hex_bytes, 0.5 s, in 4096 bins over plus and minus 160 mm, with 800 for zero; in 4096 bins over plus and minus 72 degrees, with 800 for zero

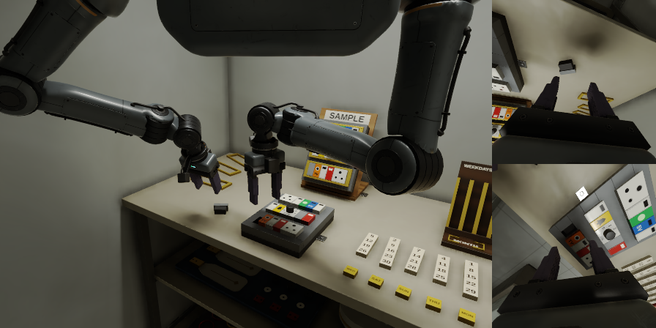R 48 383 773, 2 100 -6, 89 1 46, 57. L -114 399 877, 17 90 40, -89 -4 45, 55. Base. Camera 500, 0 35 94, 100 1 0

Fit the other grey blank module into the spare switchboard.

8247E05FE8B7755D8C5D78BD669A1071F7E55BB6B1800800800
